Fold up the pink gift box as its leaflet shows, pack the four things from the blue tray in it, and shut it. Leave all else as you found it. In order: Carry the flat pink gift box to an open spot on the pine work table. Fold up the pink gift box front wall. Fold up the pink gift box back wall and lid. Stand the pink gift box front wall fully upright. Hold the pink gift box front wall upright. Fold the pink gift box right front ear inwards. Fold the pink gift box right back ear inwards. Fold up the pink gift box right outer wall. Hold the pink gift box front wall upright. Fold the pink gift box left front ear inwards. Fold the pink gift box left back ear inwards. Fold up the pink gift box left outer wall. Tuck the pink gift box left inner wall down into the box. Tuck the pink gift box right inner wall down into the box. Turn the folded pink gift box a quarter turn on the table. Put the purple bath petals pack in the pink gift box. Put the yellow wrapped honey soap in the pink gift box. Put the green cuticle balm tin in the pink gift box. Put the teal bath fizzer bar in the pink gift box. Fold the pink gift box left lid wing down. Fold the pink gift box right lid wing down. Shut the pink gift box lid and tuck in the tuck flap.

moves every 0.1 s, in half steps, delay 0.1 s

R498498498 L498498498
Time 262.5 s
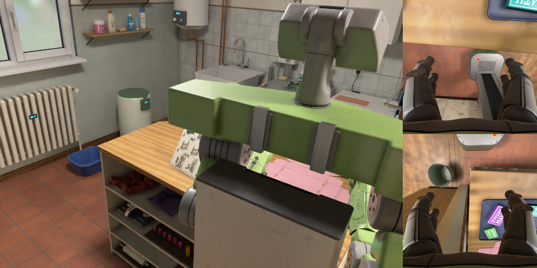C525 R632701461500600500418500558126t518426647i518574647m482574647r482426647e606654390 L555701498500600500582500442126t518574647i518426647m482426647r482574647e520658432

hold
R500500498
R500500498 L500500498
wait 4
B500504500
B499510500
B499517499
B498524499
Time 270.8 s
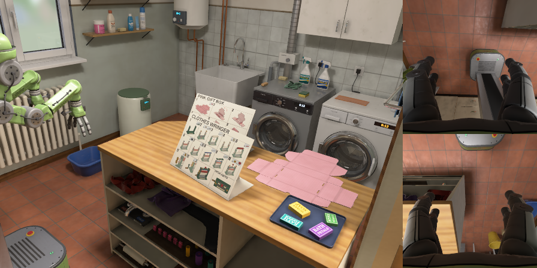C525 R326701670500600500421500561126t518426647i518574647m482574647r482426647e295654602 L250701711500600500579500439126t518574647i518426647m482426647r482574647e211658648

B500539500
B500535500
B500531500
B499527500
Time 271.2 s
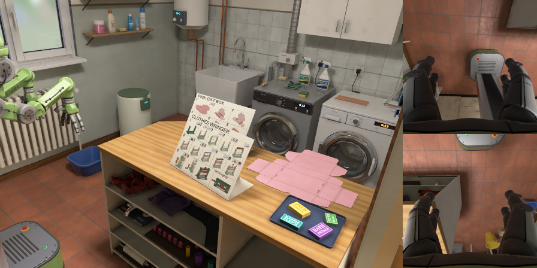C525 R315701679500600500421500561126t518426647i518574647m482574647r482426647e286654609 L239701720500600500579500439126t518574647i518426647m482426647r482574647e202658655

B499523499
B500520500
B500516500
B500512500
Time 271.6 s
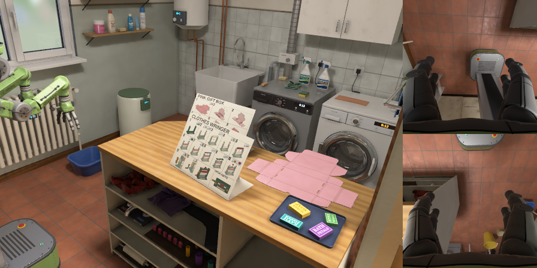C525 R307701685500600500421500561126t518426647i518574647m482574647r482426647e278654615 L231701725500600500579500439126t518574647i518426647m482426647r482574647e194658661

B500507500
hold
hold
hold
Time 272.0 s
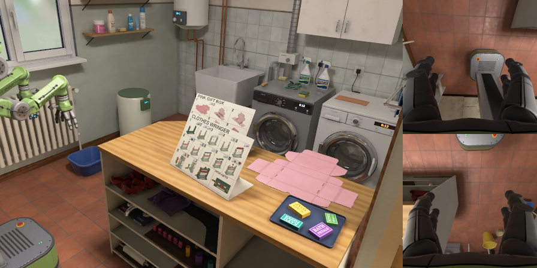C525 R304701687500600500421500561126t518426647i518574647m482574647r482426647e275654617 L228701728500600500579500439126t518574647i518426647m482426647r482574647e191658663

hold
hold
hold
R509502498501496496500 L502502498498500498500i500501500m500501500r500499500
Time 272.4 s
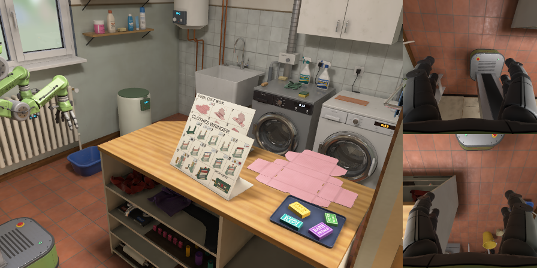C525 R304701687500600500421500561126t518426647i518574647m482574647r482426647e275654617 L229701727500600500579500439126t518574647i518426647m482426647r482574647e191658663

R525504498500490490500t500502500i500498500m500498500r500502500 L508506494497500493500t500497500i500503500m500503500r500497500
R546508496502482482500t500505501i500493502m500493502r500507502 L517512489496498489500t500495502i500508503m500508503r500492503
R562508496502474474500t500502500i500498500m500498500r500502500 L523516487493498484500t500498500i500502500m500502500r500498500
R582508492500464465500t500503501i500495501m500495501r500505501e499506496 L530520484491496477500t500498501i500503501m500503501r500497501e497518495
